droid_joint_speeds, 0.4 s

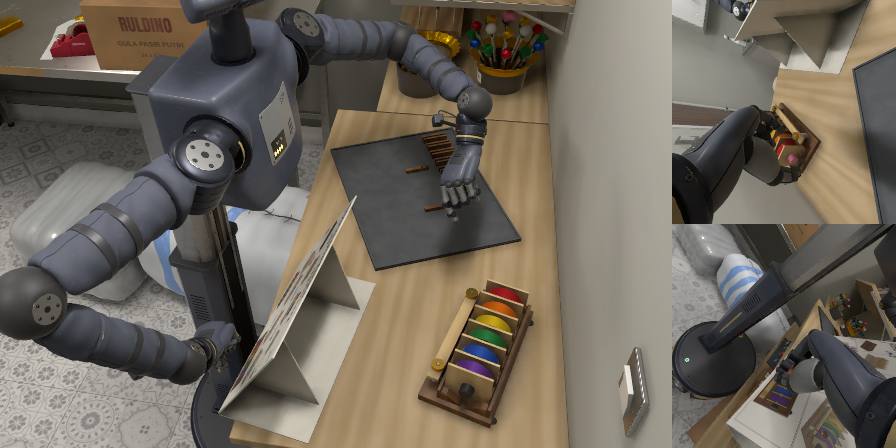R joints 61 106 -136 129 122 -30 -146, 74 -294 75, 16 19 -97, -38 92 12, 0, tips 15 38 125, 17 49 125, 7 44 70, -10 41 63, -21 40 57. L joints 51 55 -63 109 98 -58 -85, 470 140 193, 39 -20 -90, 44 90 0, 40, tips 15 -9 124, 15 -84 126, 6 -44 74, -10 -40 66, -21 -39 60. Torso joints 845. Base. Camera 569 -931 1170, -25 67 -69, 95 31 -4

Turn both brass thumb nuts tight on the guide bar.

[-0.27, -0.30, 0.28, 0.01, 0.02, 0.23, 0.19, 1.00, 0.002, 0.008, -0.002, 0.002, -0.008, -0.001, -0.003, 0.000, 0.002, -0.002, 0.000, 0.002, 0.001, 0.001, 0.001, -0.01, 0.01, 0.00, 0.01, 0.00, 0.01, 0.00, 0.59, 0.000, 0.000, 0.000, 0.000, 0.000, 0.000, 0.000, 0.000, 0.000, 0.000, 0.000, 0.000, 0.000, 0.000, 0.000, 0.003, 0.000, 0.000, 0.000]
